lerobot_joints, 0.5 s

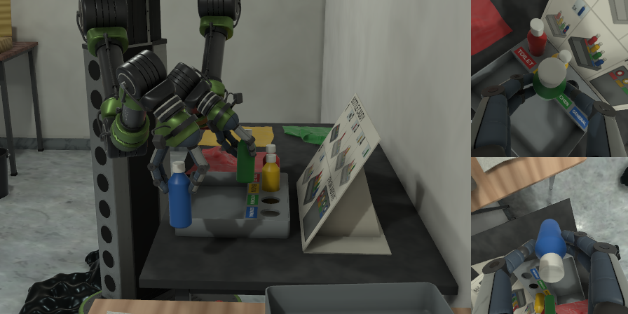R joints 29 39 94 33 -104 142, 623 -452 192, 0 0 -100, -90 -43 -1, 37, tips 0 -27 145, 12 26 146, -12 28 146. L joints -56 31 92 -56 -99 -164, 495 -114 157, 19 52 -83, 98 -14 13, 38, tips 0 27 145, 12 -29 147, -12 -27 146. Torso joints 538. Base. Camera 1525 -1256 654, -65 69 -32, 73 68 0
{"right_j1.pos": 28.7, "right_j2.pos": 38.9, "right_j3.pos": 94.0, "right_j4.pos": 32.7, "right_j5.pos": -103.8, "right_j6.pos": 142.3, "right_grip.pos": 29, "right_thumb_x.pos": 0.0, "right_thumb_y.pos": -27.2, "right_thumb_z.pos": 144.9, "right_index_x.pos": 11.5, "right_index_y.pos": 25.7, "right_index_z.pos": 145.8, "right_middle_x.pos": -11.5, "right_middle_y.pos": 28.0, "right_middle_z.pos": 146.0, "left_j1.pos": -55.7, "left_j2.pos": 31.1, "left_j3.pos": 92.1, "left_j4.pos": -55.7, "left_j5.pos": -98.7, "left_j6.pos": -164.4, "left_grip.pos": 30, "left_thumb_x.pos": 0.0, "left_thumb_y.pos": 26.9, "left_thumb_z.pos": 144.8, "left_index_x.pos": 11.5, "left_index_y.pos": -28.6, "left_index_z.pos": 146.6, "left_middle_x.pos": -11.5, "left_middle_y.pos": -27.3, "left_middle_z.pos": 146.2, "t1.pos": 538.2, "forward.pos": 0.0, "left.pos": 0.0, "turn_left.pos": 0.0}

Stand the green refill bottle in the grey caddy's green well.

{"right_j1.pos": 28.7, "right_j2.pos": 38.8, "right_j3.pos": 94.3, "right_j4.pos": 32.7, "right_j5.pos": -104.0, "right_j6.pos": 142.5, "right_grip.pos": 18, "right_thumb_x.pos": 0.0, "right_thumb_y.pos": -13.6, "right_thumb_z.pos": 140.9, "right_index_x.pos": 11.5, "right_index_y.pos": 13.3, "right_index_z.pos": 142.2, "right_middle_x.pos": -11.5, "right_middle_y.pos": 14.6, "right_middle_z.pos": 142.4, "left_j1.pos": -48.8, "left_j2.pos": 48.0, "left_j3.pos": 59.3, "left_j4.pos": -54.8, "left_j5.pos": -93.6, "left_j6.pos": -162.7, "left_grip.pos": 18, "left_thumb_x.pos": 0.0, "left_thumb_y.pos": 12.8, "left_thumb_z.pos": 140.8, "left_index_x.pos": 11.5, "left_index_y.pos": -15.0, "left_index_z.pos": 143.6, "left_middle_x.pos": -11.5, "left_middle_y.pos": -14.6, "left_middle_z.pos": 142.4, "t1.pos": 538.3, "forward.pos": 0.0, "left.pos": 0.1, "turn_left.pos": 0.0}
